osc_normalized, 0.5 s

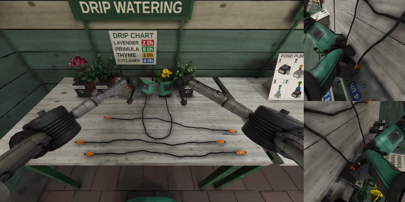R 680 -93 61, 65 -16 -75, 2 98 -19, 1, tips 16 36 124, 16 59 126, 7 45 63, -10 43 56, -22 42 51. L 685 32 64, 65 13 -75, 2 98 19, 1, tips 17 -36 124, 16 -59 126, 7 -45 63, -10 -43 56, -22 -42 51. Base. Head 0 40. Camera 106 -1 540, 73 0 -69, -1 -100 0

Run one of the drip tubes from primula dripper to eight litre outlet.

[0.000, 0.000, 0.000, 0.000, 0.000, 0.000, 1.00, 0.000, 0.000, 0.000, 0.000, 0.000, 0.000, 0.000, 0.000, 0.000, 0.000, 0.000, 0.000, 0.000, 0.000, 0.000, 0.010, 0.003, -0.001, 0.000, 0.000, 0.000, 1.00, 0.000, 0.000, 0.000, 0.000, 0.000, 0.000, 0.000, 0.000, 0.000, 0.000, 0.000, 0.000, 0.000, 0.000, 0.000, 0.000, 0.000, 0.000, 0.000, 0.000]
